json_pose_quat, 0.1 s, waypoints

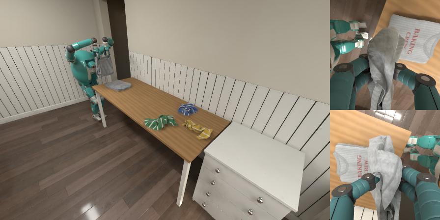R 405 -101 1218, 0 -1 -100, -100 -2 0, 5, tips 0 -12 144, 12 11 145, -12 11 145. L 402 91 1220, 0 -2 -100, 100 2 0, 3, tips 0 8 143, 12 -12 146, -12 -11 146. Base. Camera 2090 -1550 1666, -33 78 -52, 91 42 5
{"right": {"position": [0.405, -0.101, 1.218], "rotation": [0.001, 0.715, -0.699, 0.003], "gripper": 0.005, "thumb": [0.000, -0.012, 0.144], "index": [0.012, 0.011, 0.145], "middle": [-0.012, 0.011, 0.145]}, "left": {"position": [0.402, 0.091, 1.220], "rotation": [0.006, 0.701, 0.713, -0.007], "gripper": 0.003, "thumb": [0.000, 0.008, 0.143], "index": [0.012, -0.012, 0.146], "middle": [-0.012, -0.011, 0.146]}, "base": [0.000, 0.000, 0.000]}

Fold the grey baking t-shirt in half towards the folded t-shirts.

{"right": {"position": [0.404, -0.103, 1.218], "rotation": [0.001, 0.715, -0.699, 0.001], "gripper": 0.000, "thumb": [0.000, 0.005, 0.135], "index": [0.012, -0.002, 0.140], "middle": [-0.012, -0.002, 0.140]}, "left": {"rotation": [0.006, 0.701, 0.713, -0.006], "gripper": 0.000, "thumb": [0.000, -0.007, 0.135], "index": [0.012, 0.003, 0.140], "middle": [-0.012, 0.002, 0.140]}, "base": [-0.043, -0.062, 0.065]}
